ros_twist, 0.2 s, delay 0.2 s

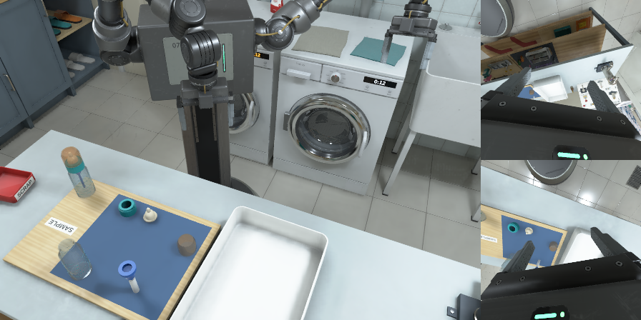R 456 0 304, 0 0 -100, 0 100 0, 110. L 336 575 364, 42 -22 -88, 80 54 24, 110. Base. Camera 1243 -17 920, -71 9 -69, 14 99 -1

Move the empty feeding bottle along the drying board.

right_twist: {linear: {x: 0.000, y: 0.000, z: 0.000}, angular: {x: 0.00, y: 0.00, z: 0.00}}
right_gripper: {position: 0.110}
left_twist: {linear: {x: 0.014, y: -0.009, z: -0.068}, angular: {x: 0.29, y: -0.75, z: -1.11}}
left_gripper: {position: 0.110}
cmd_vel: {linear: {x: 0.000, y: 0.000}, angular: {z: 0.00}}
